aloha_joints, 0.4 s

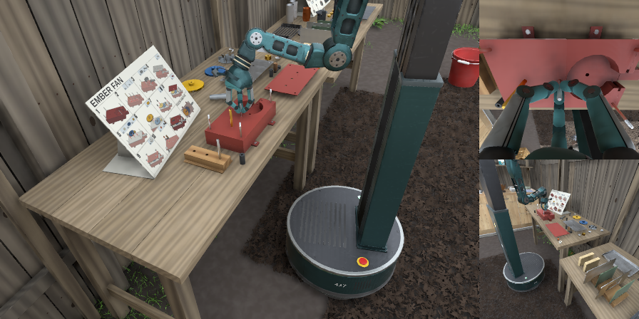R joints -9 3 108 23 -77 145, 435 98 910, 0 0 -100, -71 -71 0, 3, tips 0 -9 152, 9 5 152, -9 5 152. Torso joints 788. Base. Camera 161 1105 1543, 22 -74 -64, -97 -23 -6
[-0.154, 0.044, 1.880, 0.402, -1.345, 2.534, 0.02, 0.000, -0.009, 0.152, 0.009, 0.005, 0.152, -0.009, 0.005, 0.152, 0.788, 0.000, 0.000, 0.000]

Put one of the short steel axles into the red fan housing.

[-0.154, 0.041, 1.867, 0.404, -1.330, 2.528, 0.01, 0.000, -0.010, 0.152, 0.009, 0.005, 0.153, -0.010, 0.005, 0.152, 0.788, 0.000, 0.000, 0.000]
